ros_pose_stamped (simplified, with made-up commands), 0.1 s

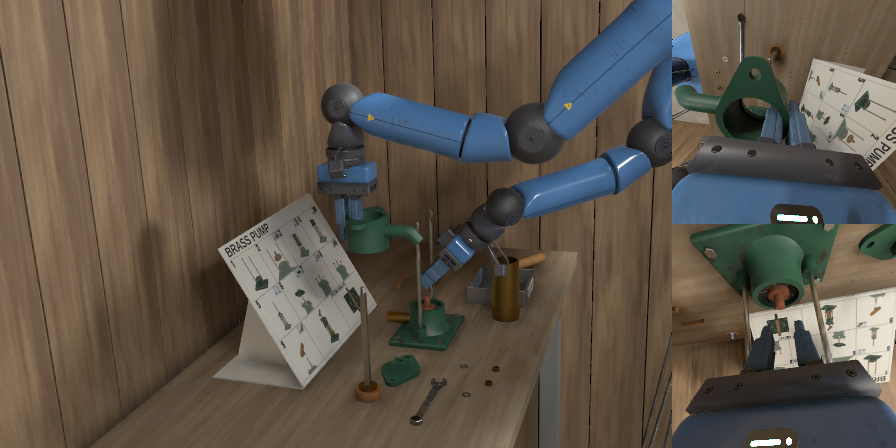R 589 -3 902, 71 1 -71, -1 100 0, 30. L 652 255 1076, 0 0 -100, 100 0 0, 11. Base. Camera 126 1576 1497, 37 -89 -27, -93 -37 -6
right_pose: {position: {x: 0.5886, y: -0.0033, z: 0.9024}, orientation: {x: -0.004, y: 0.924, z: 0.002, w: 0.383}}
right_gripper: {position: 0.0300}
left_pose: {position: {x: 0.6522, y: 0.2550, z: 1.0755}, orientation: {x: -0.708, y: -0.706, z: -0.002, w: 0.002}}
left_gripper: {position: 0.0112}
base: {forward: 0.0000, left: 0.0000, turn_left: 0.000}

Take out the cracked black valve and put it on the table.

right_pose: {position: {x: 0.5869, y: -0.0034, z: 0.8992}, orientation: {x: -0.005, y: 0.924, z: 0.002, w: 0.383}}
left_pose: {position: {x: 0.6510, y: 0.2547, z: 1.0788}, orientation: {x: -0.708, y: -0.706, z: 0.002, w: 0.005}}
left_gripper: {position: 0.0000}
base: {forward: 0.0000, left: 0.0001, turn_left: 0.000}
